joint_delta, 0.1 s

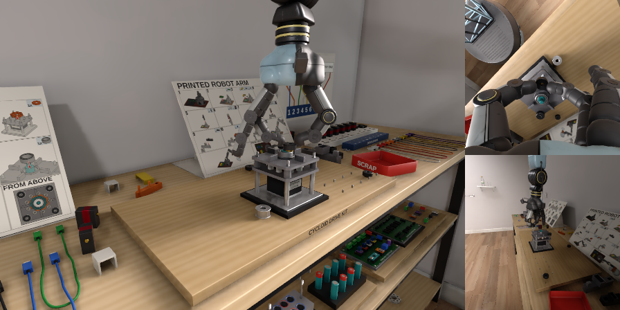R joints -37 56 3 118 18 8 -31, 447 350 159, -7 5 -100, 63 78 -1, 17, tips 0 -22 158, 30 95 176, 0 18 160, -30 95 176. Torso joints 858. Camera 73 726 293, 80 -53 -29, -55 -83 -1

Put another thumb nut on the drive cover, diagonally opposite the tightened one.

R503512504495500492501485t500510495i500500500m500486493r500500500
